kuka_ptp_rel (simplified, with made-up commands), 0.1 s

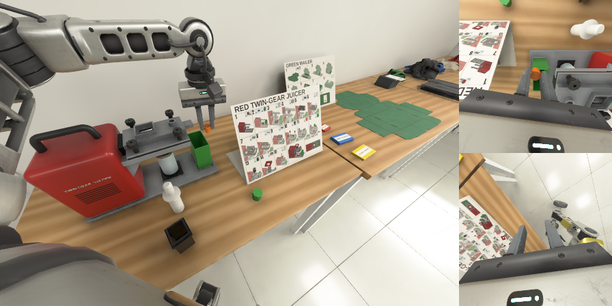R joints 128 64 -103 107 -67 106 109, 380 -300 357, 0 1 -100, -91 -42 0, 38. L joints 109 45 -103 98 -77 88 -97, 460 207 251, 1 -1 -100, -53 85 -1, 20. Torso joints 437. Base. Head 18 45. Camera 117 25 513, 67 22 -71, 31 -95 0

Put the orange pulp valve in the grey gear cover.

L: PTP_REL {A1 1.21, A2 2.67, A3 0.20, A4 -1.30, A5 -0.10, A6 2.46, A7 -0.69}
L: GRIP(10.0)
